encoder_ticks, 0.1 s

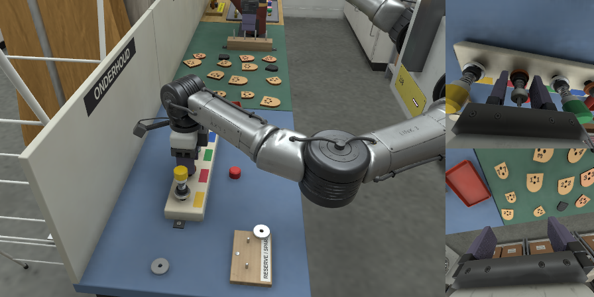R joints 112 43 -93 95 -73 101 -126, 528 -227 242, 0 0 -100, 0 -100 0, 94. L joints 86 36 -82 73 85 -95 37, 639 262 70, 0 0 -100, 0 -100 0, 41. Torso joints 179. Camera 496 900 608, 8 -79 -61, -99 -10 1
3322,2535,992,3130,1220,3191,610,94,3029,2460,1113,2882,3019,972,2468,41,179

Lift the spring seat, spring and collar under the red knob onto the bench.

3322,2535,992,3130,1220,3191,610,94,3025,2460,1113,2883,3017,975,2469,41,179
